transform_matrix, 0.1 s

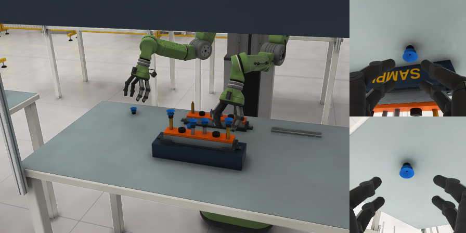R 448 -458 87, 36 -19 -91, 49 87 1, 79, tips 18 -48 146, 18 48 147, -18 48 146, -18 -47 147. L 635 18 81, 45 -12 -88, 26 97 0, 38, tips 18 27 147, 18 -27 146, -18 -27 147, -18 27 147. Base. Camera 1905 266 726, -85 -31 -42, -33 94 -3
right matrix: -0.793 0.489 0.364 0.448 0.449 0.872 -0.195 -0.458 -0.413 0.009 -0.911 0.087; gripper: 0.079; thumb: 0.018 -0.048 0.146; index: 0.018 0.048 0.147; middle: -0.018 0.048 0.146; ring: -0.018 -0.047 0.147
left matrix: -0.854 0.257 0.453 0.635 0.227 0.966 -0.121 0.018 -0.468 0.000 -0.884 0.081; gripper: 0.038; thumb: 0.018 0.027 0.147; index: 0.018 -0.027 0.146; middle: -0.018 -0.027 0.147; ring: -0.018 0.027 0.147
base: 0.000 0.000 0.000

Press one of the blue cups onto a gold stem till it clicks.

right matrix: -0.788 0.497 0.365 0.450 0.451 0.868 -0.207 -0.461 -0.419 0.001 -0.908 0.081; gripper: 0.080; ring: -0.018 -0.048 0.147
left matrix: -0.854 0.257 0.452 0.635 0.226 0.967 -0.121 0.018 -0.468 -0.001 -0.884 0.081; gripper: 0.039; middle: -0.018 -0.027 0.146; ring: -0.018 0.027 0.146
